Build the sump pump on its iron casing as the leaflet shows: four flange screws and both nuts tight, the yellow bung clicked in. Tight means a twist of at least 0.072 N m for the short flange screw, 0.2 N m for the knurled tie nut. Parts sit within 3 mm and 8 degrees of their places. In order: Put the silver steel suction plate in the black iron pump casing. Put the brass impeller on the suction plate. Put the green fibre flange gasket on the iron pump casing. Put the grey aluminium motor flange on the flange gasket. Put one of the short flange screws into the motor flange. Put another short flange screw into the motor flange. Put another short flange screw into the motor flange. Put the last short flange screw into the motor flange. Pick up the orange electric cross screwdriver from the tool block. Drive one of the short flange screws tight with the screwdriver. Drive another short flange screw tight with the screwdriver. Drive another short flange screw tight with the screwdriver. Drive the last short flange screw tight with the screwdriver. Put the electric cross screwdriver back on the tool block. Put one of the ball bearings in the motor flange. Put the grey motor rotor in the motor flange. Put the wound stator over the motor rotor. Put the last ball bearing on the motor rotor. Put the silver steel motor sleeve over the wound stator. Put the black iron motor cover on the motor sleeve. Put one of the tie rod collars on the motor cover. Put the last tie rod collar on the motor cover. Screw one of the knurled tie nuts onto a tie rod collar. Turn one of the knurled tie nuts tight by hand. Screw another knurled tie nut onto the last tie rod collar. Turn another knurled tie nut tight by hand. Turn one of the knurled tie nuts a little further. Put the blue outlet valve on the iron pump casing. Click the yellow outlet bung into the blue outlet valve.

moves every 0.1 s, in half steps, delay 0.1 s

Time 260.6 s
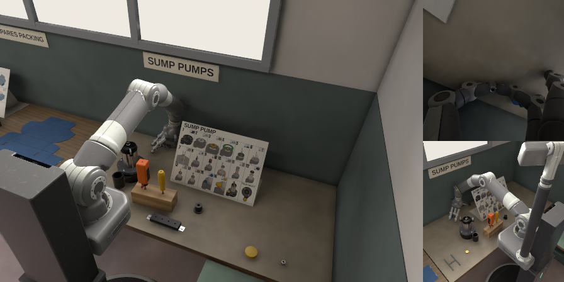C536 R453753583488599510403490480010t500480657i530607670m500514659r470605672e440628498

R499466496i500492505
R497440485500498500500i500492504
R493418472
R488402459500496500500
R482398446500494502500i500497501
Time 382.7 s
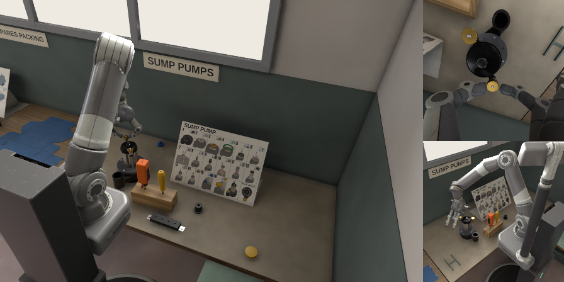C536 R404705538501600501402501482023t500476658i530624657m500522660r470624657e432577463

R500500498500396500500
R502500498500404500500
R502500500500442500500
hold
R498500500500498500500
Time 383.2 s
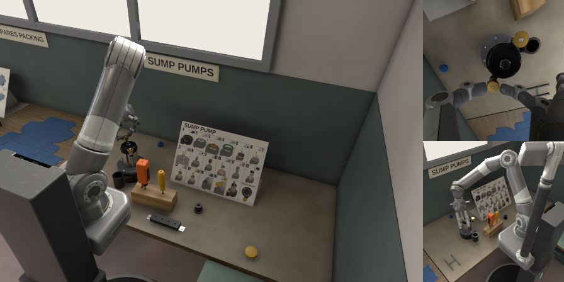C536 R405705538500600501434501425023t500476658i530624657m500522660r470624657e437579463

hold
hold
R502500500
Rt500505500m500495500
R500500500500502500500
R500500500500512500500t500501500m500495500
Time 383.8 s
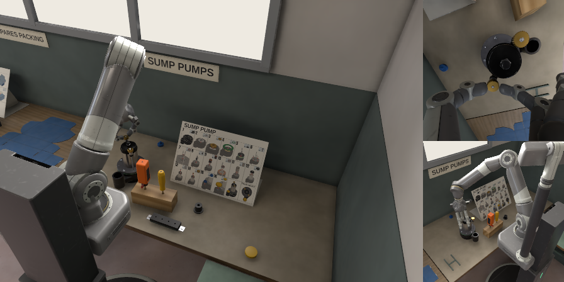C536 R405705538500600501434501425019t500477658i530624657m500520660r470624657e437579463

R498500500500550500500t500500499m500499499
R498502500500586500500t500502498i500497503m500496497r500497503
R500502500500602500500t500503498i500495504m500495497r500495504e475492501
R500500500500604500500i500493506r500493505
R500500500500604500500i500492506m500496499r500493506
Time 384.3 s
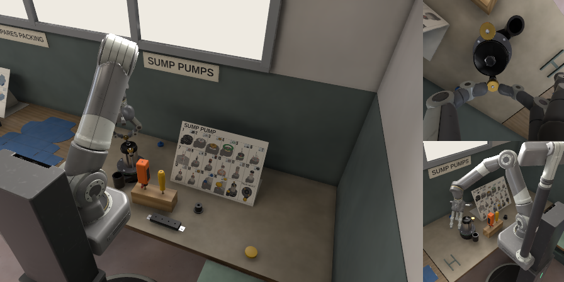C536 R404705538501600501400501492018t500477658i530620661m500519659r470619661e431577463

R500500502500604500500i500493505r500495504
R500500502500604502500i500493505r500495504
R500502500500606500500i500495504r500492505
R500502500500604500500i500495503
R500502500500604500500
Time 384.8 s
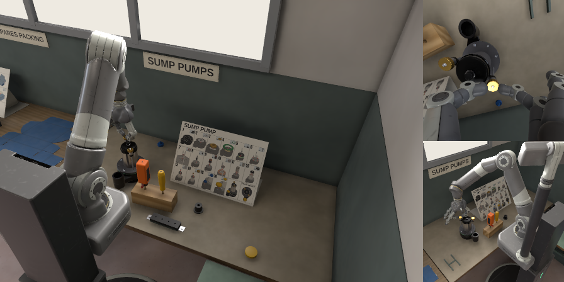C536 R404705538501600500441501581018t500477658i530610668m500519660r470610668e423575463

R500502500500604500500
R502502500500604500500
R502502500500604500500
R500502500500604500500
R500502500500604500500
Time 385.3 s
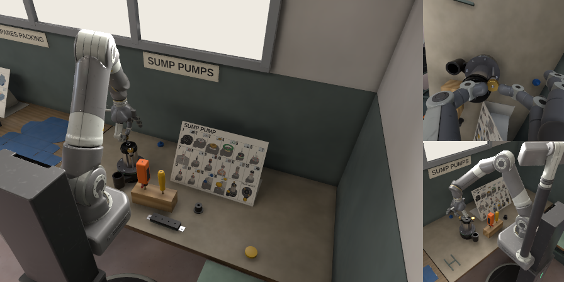C536 R405705538500600499538501593018t500477658i530608669m500519660r470609668e415574463

R500502500500604500500
R500502500500604500500
R500502500500604500500
R500502500500604498500e482498498
R500502500500604498500
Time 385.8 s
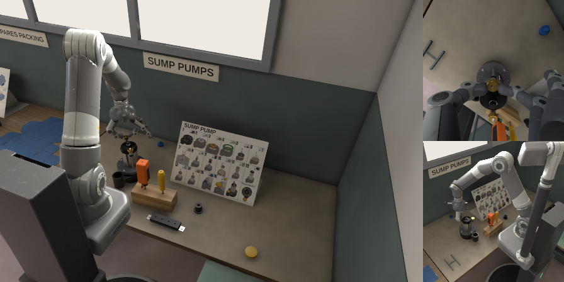C536 R405705538499600499599501516018t500477658i530608669m500519660r470609668e409573462

R500502498500604500500
R500502500500594500500
R500502500500554500500
R500502500500516500500
hold
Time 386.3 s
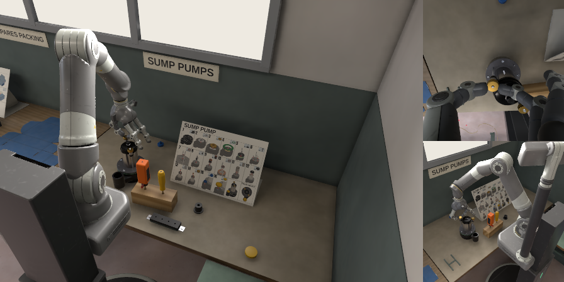C536 R405705538499600500588501453018t500477658i530608669m500519660r470609668e405573462

hold
hold
Rt500502499i500500501m500497499
R500502500500490500500t500501500i500500501m500499500
R500502500500452500500t500499500i500499500m500501500
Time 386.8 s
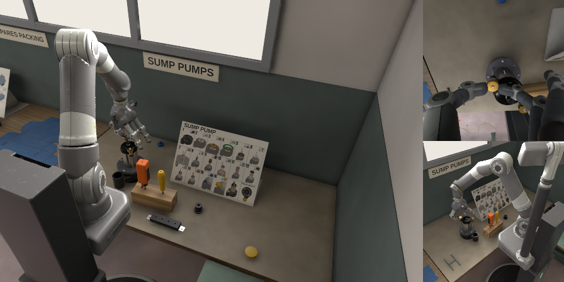C536 R405705538499600500589501455018t500477658i530609669m500519660r470609668e405573462

R500502500500414500500t500498500i500499500m500502500
R502500502500398500500
R502500502500396500500
R500500502500396500500i500504498m500501500r500503498
R500500502500396500500i500510493r500509494
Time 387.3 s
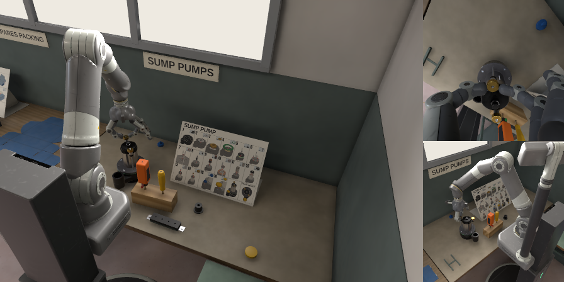C536 R405705538500600499589501545022t500475658i530609668m500521660r470609668e411573463

R500500500500396500500i500511492m500501500r500512492
R500498500500396500500i500511492r500511492
R498498500500396500500r500507494
R498500500500396500500i500505496r500504496
R498502500498396500500t500501500
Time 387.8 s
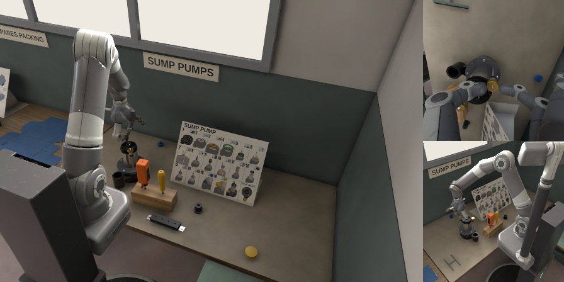C536 R405705539501600500508500600023t500475658i530623658m500522660r470623658e417574463

R500500500500396500500r500502499
R500500500500396500500
R500500498500396500500e533508500
R500502498500398500500
R500500498500396500500
